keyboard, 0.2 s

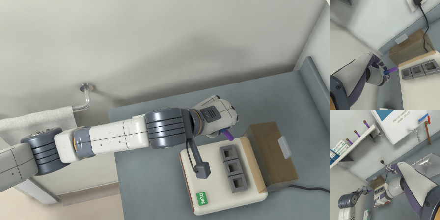R -16 560 -5, 24 30 92, 96 4 -26, 96, tips 15 -12 123, 21 106 124, 4 106 125, -13 107 122, -28 104 102. L 109 763 354, 17 96 20, -86 24 -44, 5, tips 15 -33 124, 15 -63 126, 6 -44 66, -10 -42 59, -21 -41 53. Camera 914, -3 88 47, 100 4 0

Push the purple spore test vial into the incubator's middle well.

L> d3 r3 s13 i5 e6 j3 x5
